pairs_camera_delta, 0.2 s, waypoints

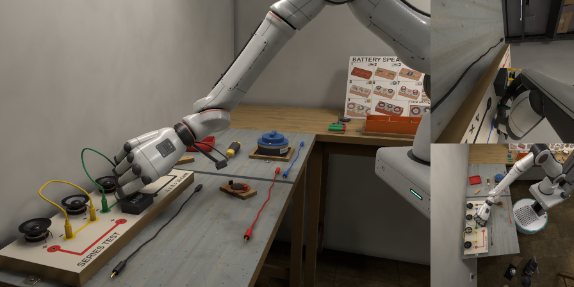R -226 121 962, -72 57 40, -34 21 -92, 0, tips 24 52 155, 26 79 158, 9 64 89, -14 61 80, -31 59 73. Base. Camera 1232, -2 -96 -29

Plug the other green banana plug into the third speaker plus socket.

position x=-3 y=-7 z=-1 rotation rx=+0.0 ry=+0.0 rz=+0.2 grip=+1 thumb thumb_x=+0 thumb_y=-2 thumb_z=+0 index index_x=+0 index_y=+3 index_z=+0 middle middle_x=+0 middle_y=+0 middle_z=+0 ring ring_x=+0 ring_y=+0 ring_z=-1 little little_x=+0 little_y=+0 little_z=+1 | base forward=+0 left=+0 turn_left=+0.0
